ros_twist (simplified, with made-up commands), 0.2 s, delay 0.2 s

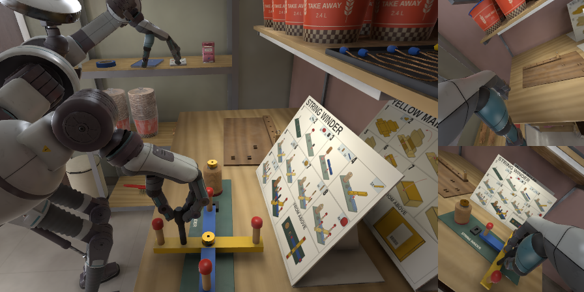R 354 -718 1037, 0 0 -100, 96 -27 0, 14, tips 21 40 153, 33 73 154, 9 74 154. L 509 15 1203, 0 0 -100, -100 0 0, 119, tips 21 14 152, 30 -130 154, 6 -130 154. Camera 270 -1134 1406, 35 81 -47, 91 -41 -2

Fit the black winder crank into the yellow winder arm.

right_twist: {linear: {x: 0.001, y: 0.005, z: 0.000}, angular: {x: 0.00, y: 0.00, z: 0.00}}
right_gripper: {position: 0.000}
right_thumb: {thumb_x: 0.000, thumb_y: 0.000, thumb_z: 0.000}
right_index: {index_x: 0.000, index_y: 0.000, index_z: 0.000}
right_middle: {middle_x: 0.000, middle_y: 0.000, middle_z: 0.000}
left_twist: {linear: {x: 0.000, y: 0.000, z: 0.000}, angular: {x: 0.00, y: 0.00, z: 0.00}}
left_gripper: {position: 0.119}
left_thumb: {thumb_x: 0.000, thumb_y: 0.000, thumb_z: 0.000}
left_index: {index_x: 0.000, index_y: 0.000, index_z: 0.000}
left_middle: {middle_x: 0.000, middle_y: 0.000, middle_z: 0.000}
